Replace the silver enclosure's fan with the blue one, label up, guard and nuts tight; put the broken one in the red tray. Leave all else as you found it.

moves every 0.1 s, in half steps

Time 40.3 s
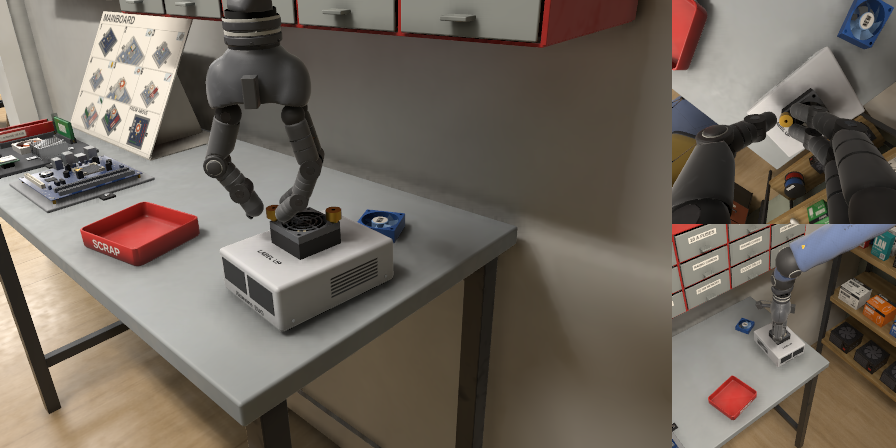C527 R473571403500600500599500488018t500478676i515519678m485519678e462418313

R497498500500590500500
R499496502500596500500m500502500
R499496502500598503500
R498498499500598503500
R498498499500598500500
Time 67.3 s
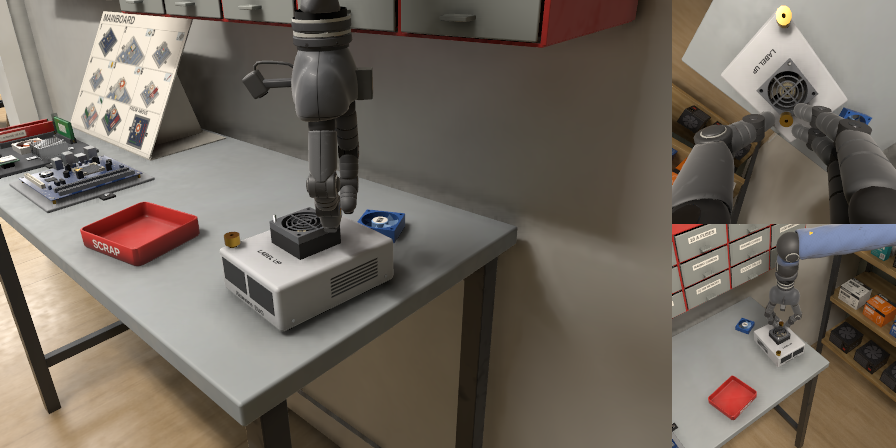C527 R490572400500600500519500598023t500477677i515522678m485522678e483454295

R494496501502572501500
R497494500500542500500
hold
R498498499500502500500
hold
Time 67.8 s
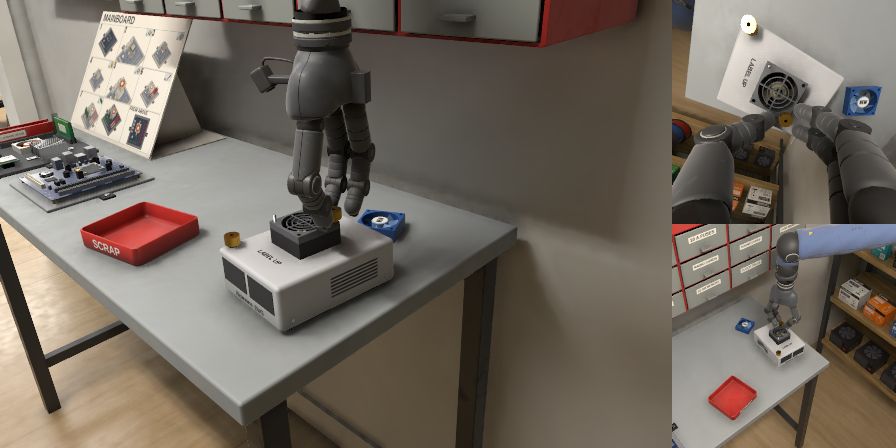C527 R490572400500600500544500590023t500477677i515522678m485522678e483453296

hold
Rt500508500i500495501m500495501
hold
Rt500508500i500495501
Ri500493500m500494500
Rt500506499i500493499m500493499
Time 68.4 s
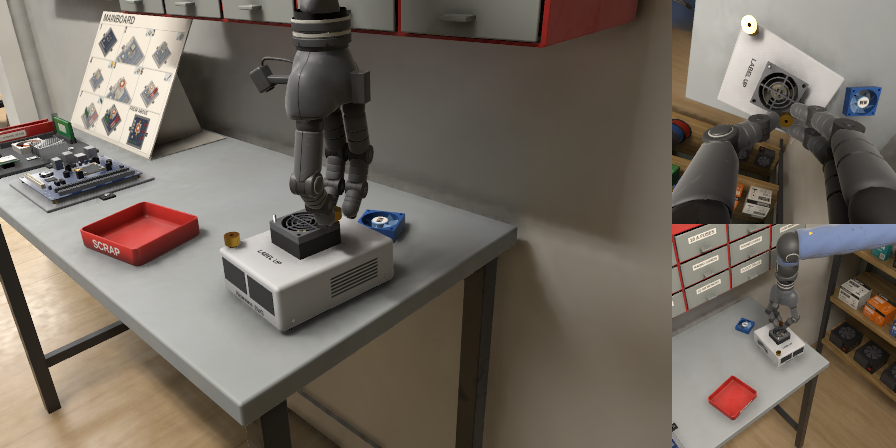C527 R490572400500600500543500590011t500484677i515517679m485517679e483453296

Rt500508498
Rt500509497i500496498m500494498
Rt500510497i500494498m500492498
Rt500511495i500492497m500491497
Ri500490496
Rt500512494i500490496m500489496
Rt500512494i500490496
R497496500500496500500
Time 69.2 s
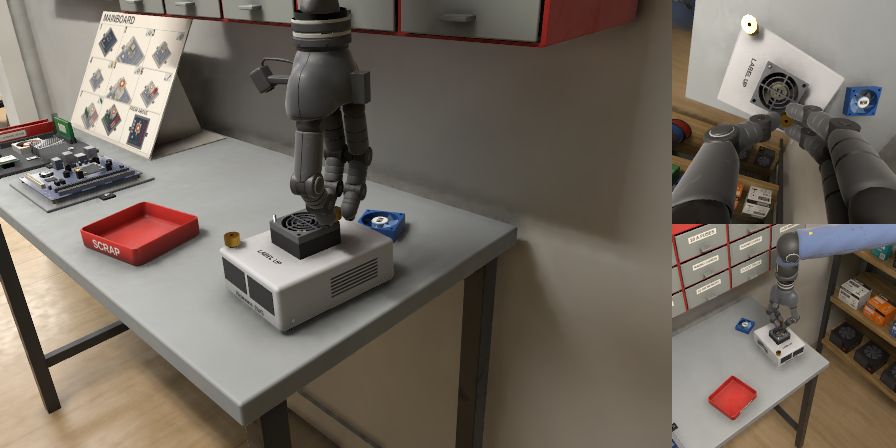C527 R490572400500600500543500590004t500485677i515512678m485512679e483453296

R498496499500470500500
R498496499500440500500e493482505
R498494499500420500500e488470508
R498494499501410498500
R500496500501404498500t500502500i500498499
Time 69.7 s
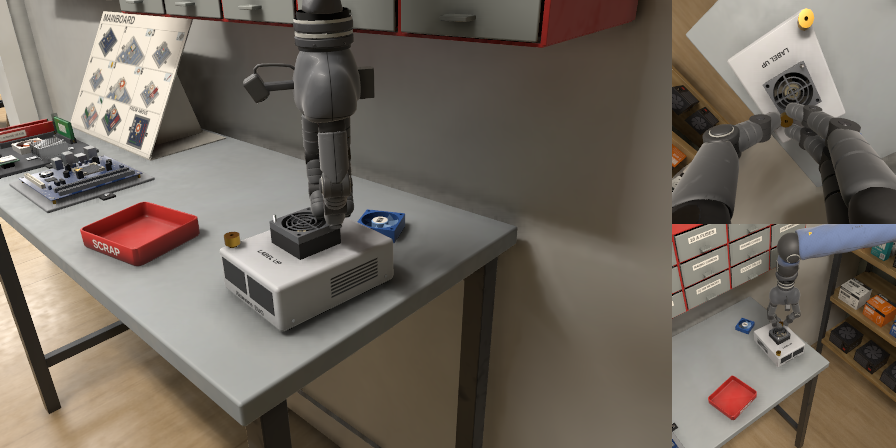C527 R491572400500600500480500598004t500485677i515512678m485512679e481447297

R500494500498402499500t500503500
R500496500498404499500t500504500i500497499
R500496500501404498500t500507498i500495498m500493497
R498496499501404498500t500509497i500493498m500495498
R498496499501404498500t500511495i500491497m500496498
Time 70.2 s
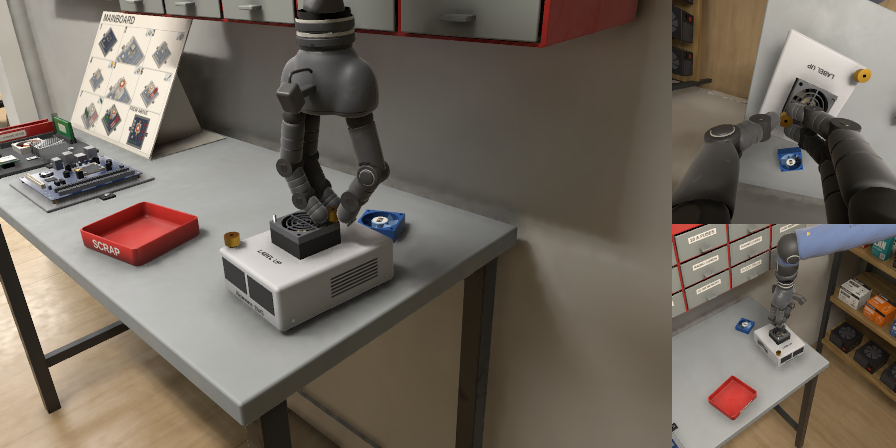C527 R491572400500600500410500544005t500484678i515512679m485511679e477440300

R499496502500402500500
R497496503500402500500
R496496502500400497500t500502498i500498499m500496498
R496496502501398498500t500503498i500497498
R496496502501398498500t500505498i500496498m500497499
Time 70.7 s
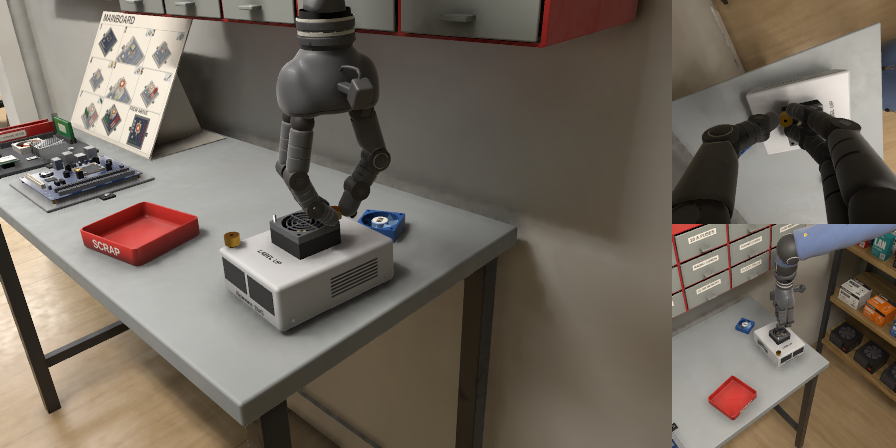C527 R491572401500600500412500453006t500484677i515512678m485511678e472432305

R497496500501400498500t500508497i500494497m500498499
R496494502501400498500t500510496i500493497
R496496502501400498500t500511496i500491497
R494496501501398498500
R494494501500398497500t500501500i500498500
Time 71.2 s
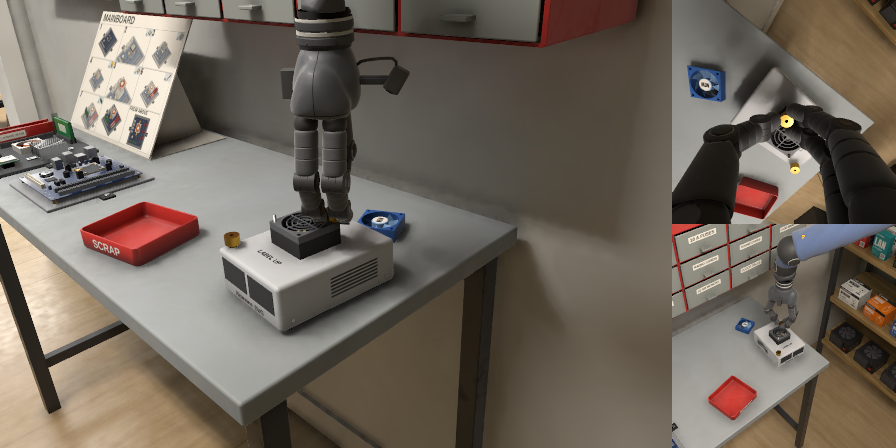C527 R491572402500600500487500401005t500485677i515512678m485513679e466423311

R494496498500400497500t500502500i500496500m500497499
R494496498500400500500t500503500i500494499m500498499
R496496499500398500500t500505499i500492498
R496498499501398498500t500507497i500491496
R494496498501400498500t500508496i500491496
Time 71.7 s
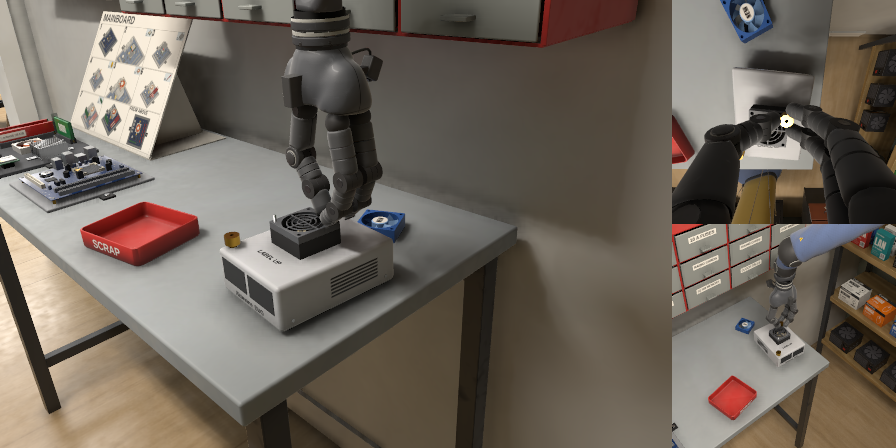C527 R490571401500600500573500432005t500485677i515512679m485513679e458414318

R495496496500400500500
R497498497500404500500e492494516
R497496497500416500500t500501500i500498499e519518487
R498496496500438500500t500502499i500497498m500498499e533530473
R498496499500470500500i500496498
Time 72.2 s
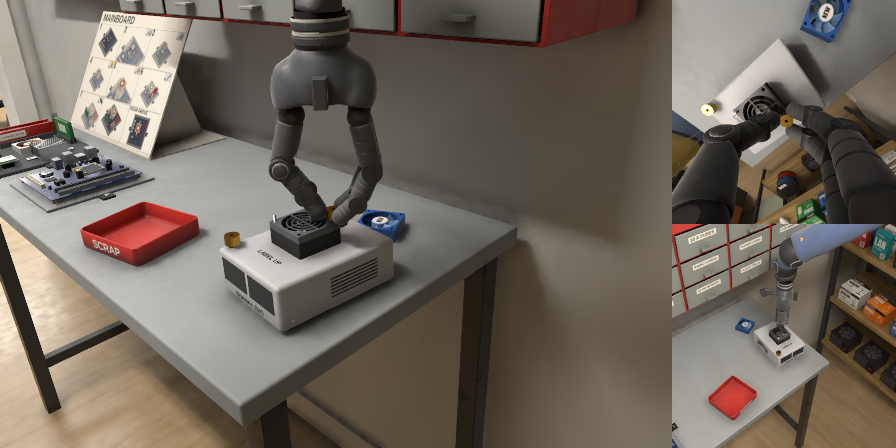C527 R490571401500600500600500498006t500484677i515512679m485513678e457413319

R497496500500492500500t500505498i500494497
Rt500507498i500492497
Rt500508497i500491496
Rt500504498i500495498m500499499
Rt500499500i500499500m500499500e515518492
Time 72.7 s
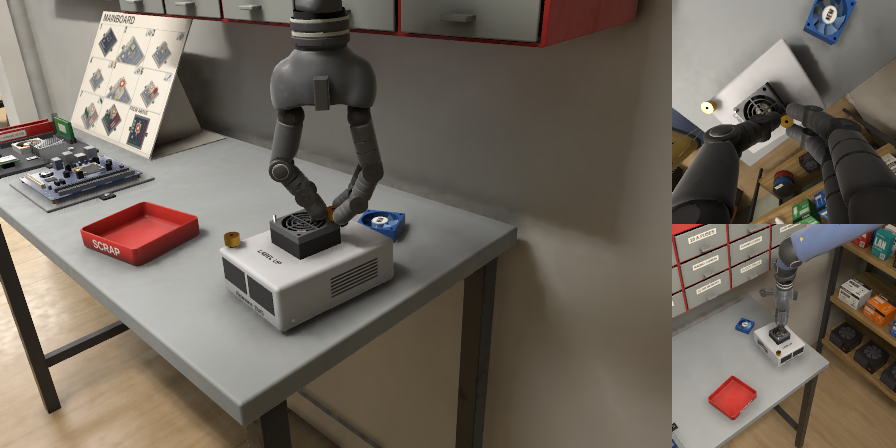C527 R490571401500600500600500499006t500485677i515512678m485514678e458414318

Rt500498500i500502500m500501500e521524484
Rt500497500i500503500m500502500e520522485
R498494499500514500500t500496500i500504500m500504500
R497494500500544500500t500493500i500508500m500507500e523524485
R497496500500570500500m500507500
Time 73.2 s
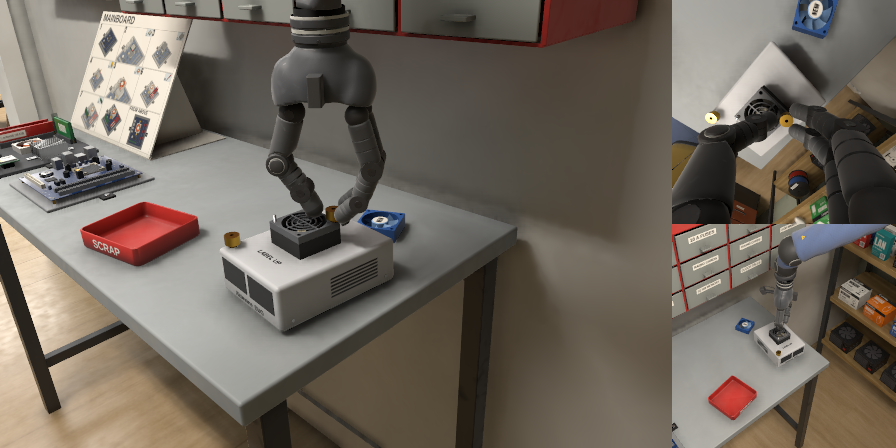C527 R490571401500600500597500477018t500478677i515518678m485519678e462418313

R499498502500588500500t500497500m500505500
R500498500500596500500m500502500
R499496502500600500500
R499496502500600500500
R498496499500598500500
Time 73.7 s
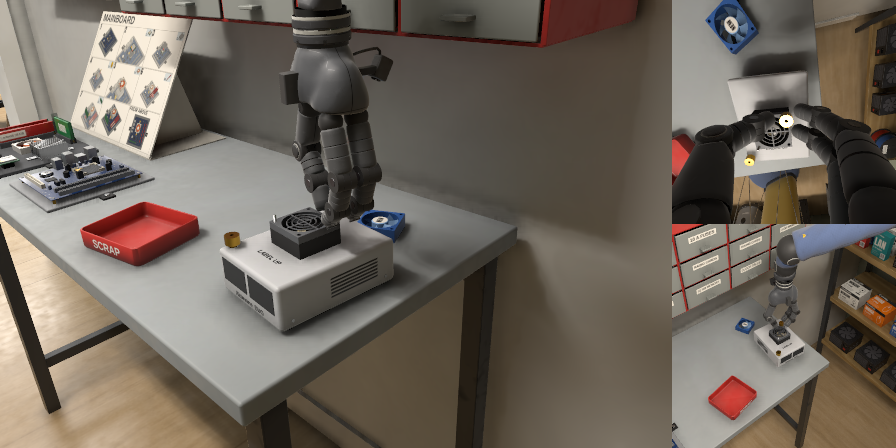C527 R491571402500600500542500409023t500476677i515522678m485522678e469426308

R498496499502598501500
R500496500502596501500
R501498498499590502500
R500498500499586502500e513520500
R498498499500590500500
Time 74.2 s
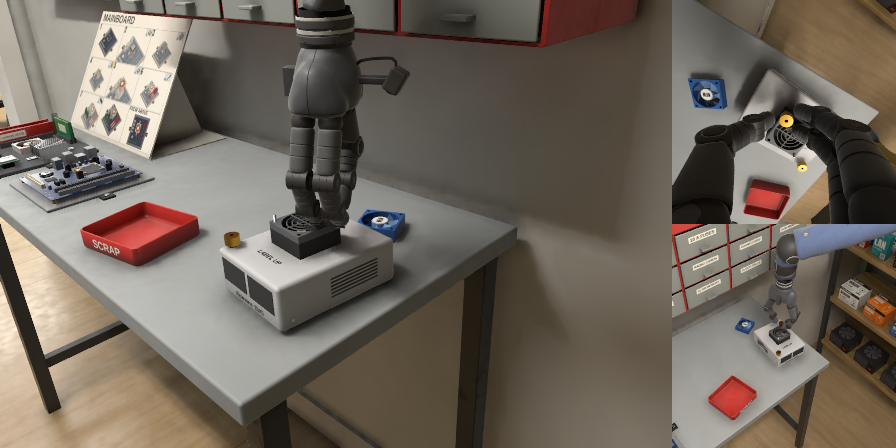C527 R491571401500600500458500409023t500476677i515522678m485522678e473433304

R498496499500596500500
R498496496499598502500
R501496496499600502500
R500496497500600500500
R497496497500600500500
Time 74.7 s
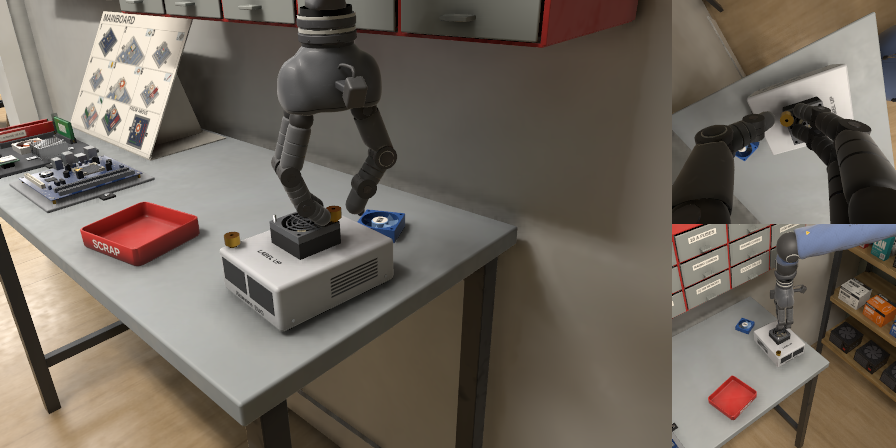C527 R492571401500600500402500480023t500476677i515522678m485522678e477440300

R495498496500598500500
R497498497500598500500
R498498496500596500500e515534492
R497498497499596502500
R495498496500596503500
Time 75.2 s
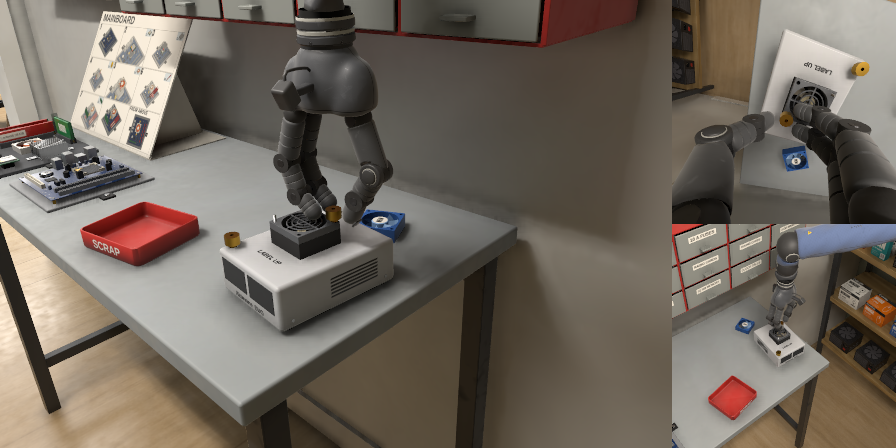C527 R491571400500600500425500566023t500476677i515522678m485522678e480447298

R495496496500594500500
R495496496500594500500
R494498498500596500500
R496498499500596500500e512528495
R494498501502594501500
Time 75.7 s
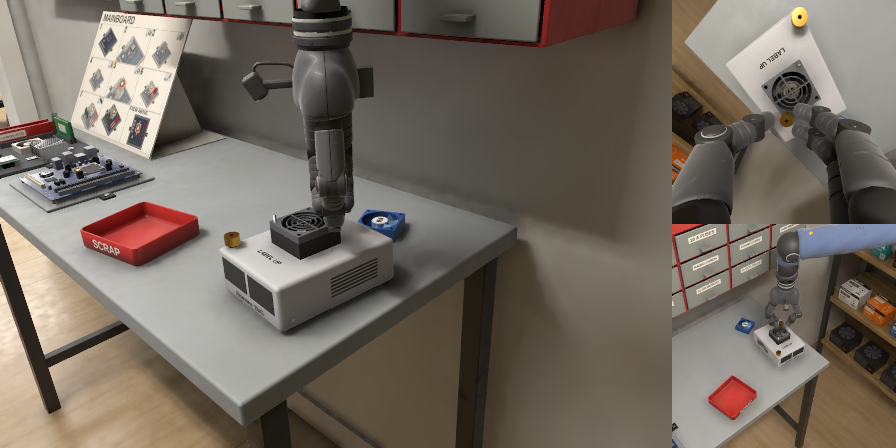C527 R491571400500600500504500600023t500476677i515522678m485522678e483453295

R496498499502592501500e504512501
R496496499500584500500e498494506
R494494501500566500500e491476511
R494496501500534500500
hold
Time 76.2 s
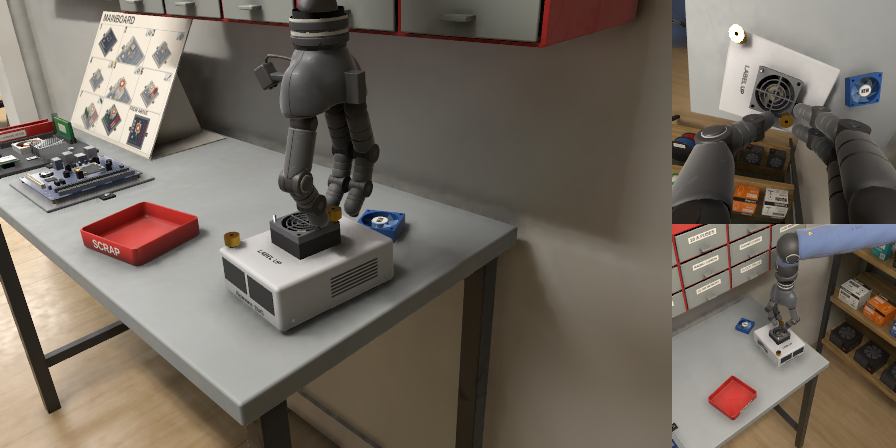C527 R490571400501600500557500582023t500476677i515522678m485522678e482450296

hold
hold
Rt500508500i500495501m500495501
hold
Rt500508500i500495501m500495501
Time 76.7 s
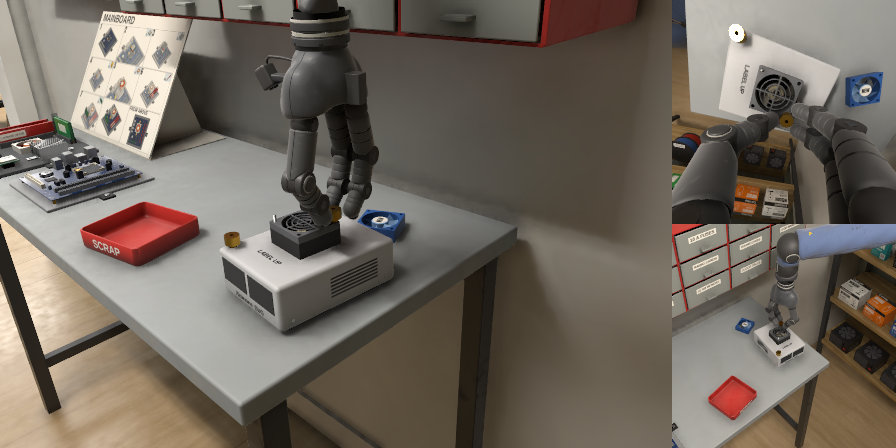C527 R490572400500600500557500582013t500483677i515518679m485518679e482450296

R498496499t500504499i500493499m500493499
Rt500504499i500493499m500493499
Rt500505498
Rt500507498i500493498m500495499
Rt500508497i500490497m500493498
Rt500510496i500489496m500491497
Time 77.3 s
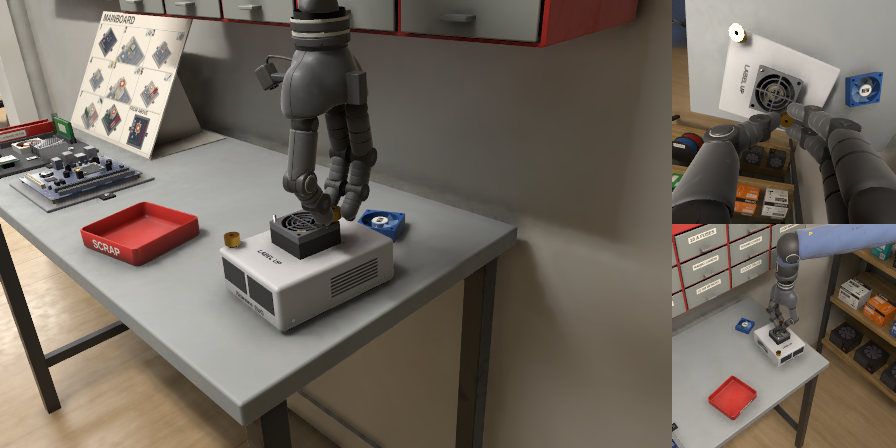C527 R490572400500600500557500582006t500485677i515513679m485513679e482450296

Rt500511495m500490496
Rt500512495m500490496
Rt500513494
R498496499500496500500
R498496499500470500500
R498496499500440500500
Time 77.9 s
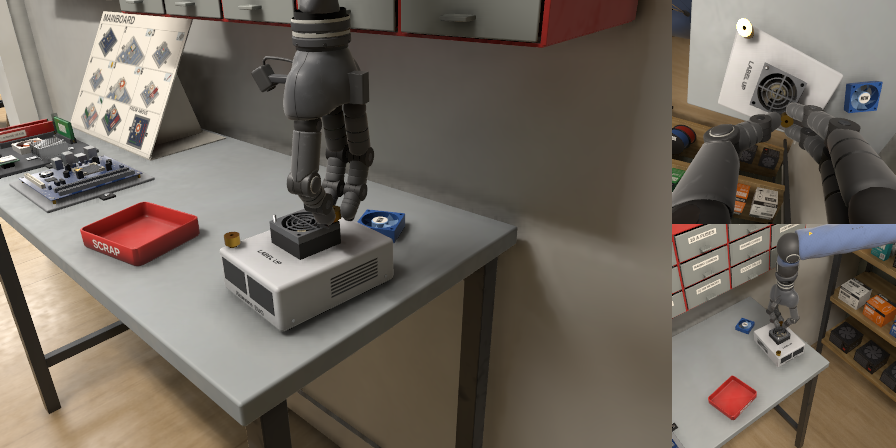C527 R490572400500600500543500590004t500485677i515512679m485512679e482450296

R498496499500418500500
R500496500500408500500
R500496500501406498500t500501500i500498499
R500496500501404498500i500497498
R500496500501404498500t500503500
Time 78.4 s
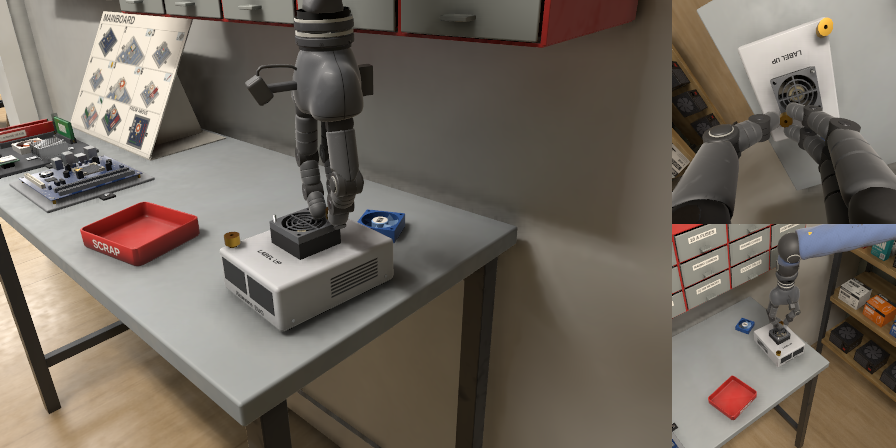C527 R491572400500600500459500591006t500483678i515512679m485511678e479444298

R500496500498404499500t500506498
R500496500498404499500t500508497i500495497m500494497
R499496502501404498500t500511496i500494497m500494498
R499496502501402498500
R499496502501400498500
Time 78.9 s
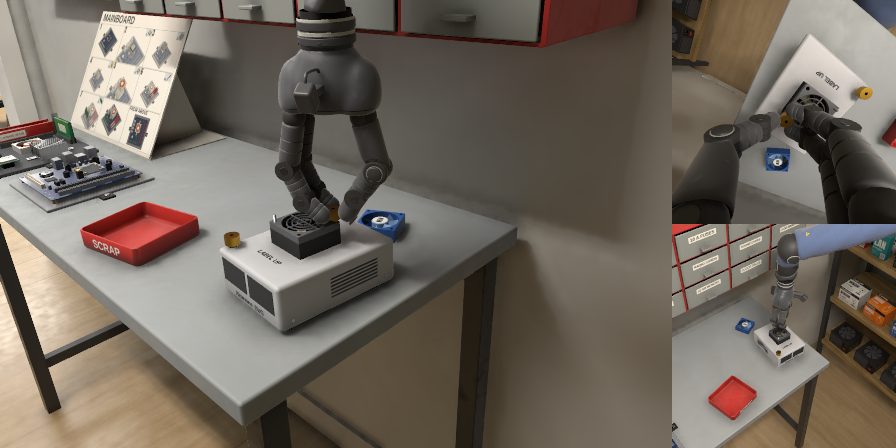C527 R491572400500600500403500524005t500485677i515512678m485511679e475436302

R497496503501400498500
R496496502501400498500
R496496502500400500500
R496496502500400500500
R494496501501400498500
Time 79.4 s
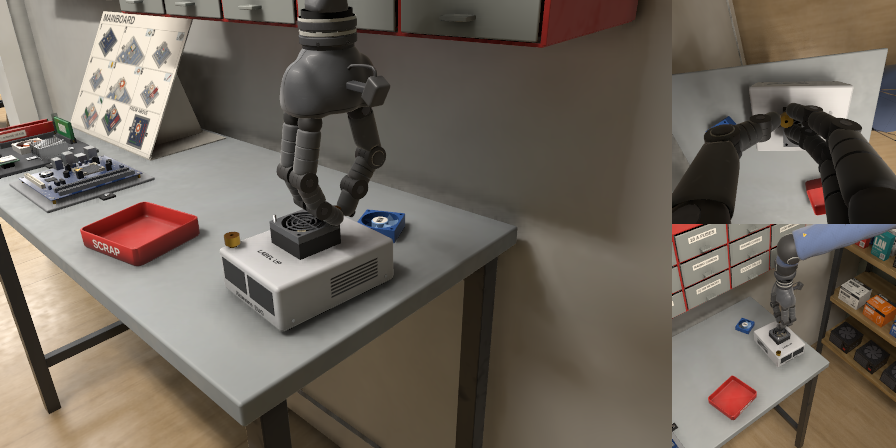C527 R491572401499600500424499435005t500485677i515512678m485511679e470428307

R494496501501400498500t500502499i500497501m500494498
R494496501501400498500t500503498i500496500m500495498
R494496501501400498500t500505497i500495500m500496498
R494496501501400498500t500507497i500493499m500497499
R493496499501400498500t500509496i500492498
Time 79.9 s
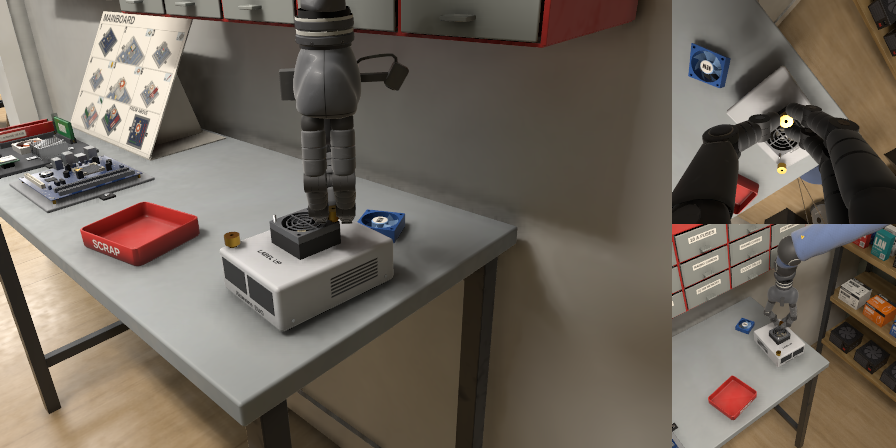C527 R491571401500600500508500400005t500484677i515512680m485512679e463419314

R493496499501400498500t500511496i500492497m500497499
R494498498501400498500
R494498498501398498500
R495496496500396500500t500501500
R495498496500396500500t500502500m500497499
